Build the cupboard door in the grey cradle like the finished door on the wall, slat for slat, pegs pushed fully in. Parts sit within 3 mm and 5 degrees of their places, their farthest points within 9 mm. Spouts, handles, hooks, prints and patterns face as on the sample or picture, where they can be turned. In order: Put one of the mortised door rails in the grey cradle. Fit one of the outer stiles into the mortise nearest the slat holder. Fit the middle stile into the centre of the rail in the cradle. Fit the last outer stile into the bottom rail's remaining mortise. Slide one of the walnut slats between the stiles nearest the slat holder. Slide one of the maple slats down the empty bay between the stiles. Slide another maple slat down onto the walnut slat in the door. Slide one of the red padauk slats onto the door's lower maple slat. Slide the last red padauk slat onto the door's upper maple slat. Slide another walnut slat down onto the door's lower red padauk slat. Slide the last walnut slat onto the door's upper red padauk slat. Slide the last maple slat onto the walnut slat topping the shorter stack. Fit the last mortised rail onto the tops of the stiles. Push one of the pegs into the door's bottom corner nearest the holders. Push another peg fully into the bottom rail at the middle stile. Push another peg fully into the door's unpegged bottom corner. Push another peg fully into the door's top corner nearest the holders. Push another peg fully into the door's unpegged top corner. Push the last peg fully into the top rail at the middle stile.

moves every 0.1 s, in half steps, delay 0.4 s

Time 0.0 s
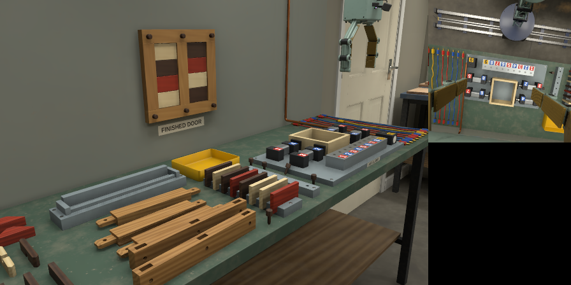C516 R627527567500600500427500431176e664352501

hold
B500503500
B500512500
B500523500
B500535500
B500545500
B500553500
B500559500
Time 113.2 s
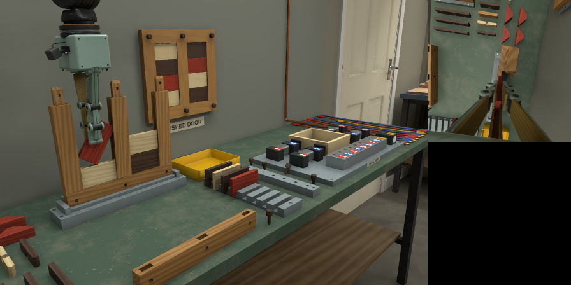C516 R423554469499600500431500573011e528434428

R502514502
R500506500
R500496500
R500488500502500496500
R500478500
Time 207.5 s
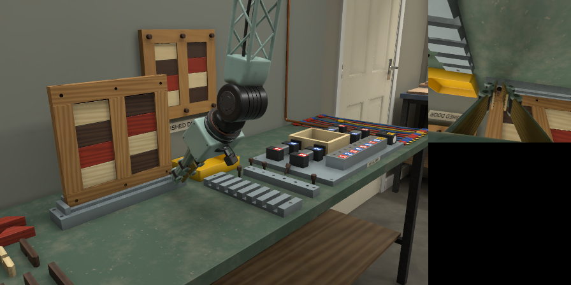C516 R474591490452571552427500432014e543418433

R496498504500500500500
R498496506
R500498508
R499502510
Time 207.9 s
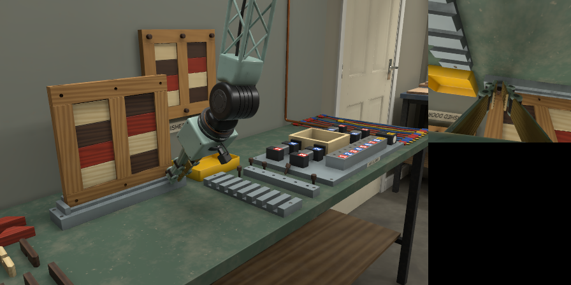C516 R471591493452571552427500432014e543418434

R498506508
R494506504
R492502506
R492498508
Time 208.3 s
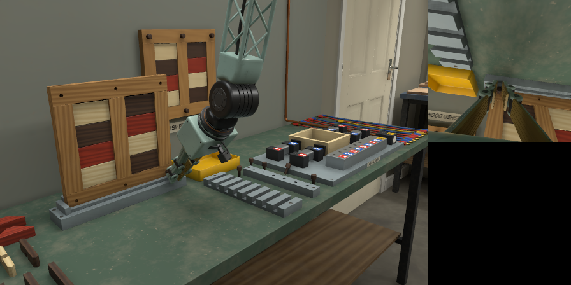C516 R471591493452571551427500431014e544418434

R496498506
R500498502
hold
hold
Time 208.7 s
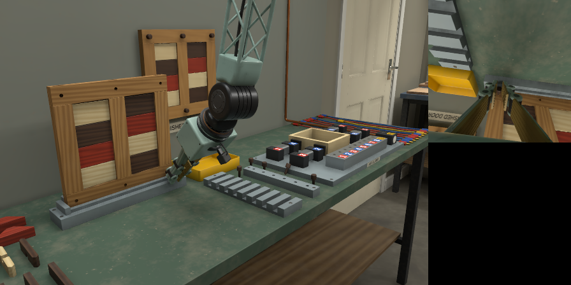C516 R471591493453572551427500432014e543418434

R500498500500500500511
hold
hold
hold
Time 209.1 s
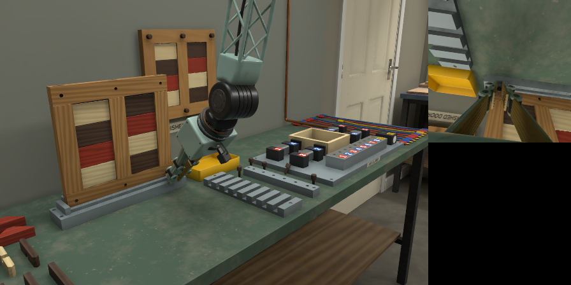C516 R471591493452571551427500432014e543418434

hold
hold
R504502496
R513502489
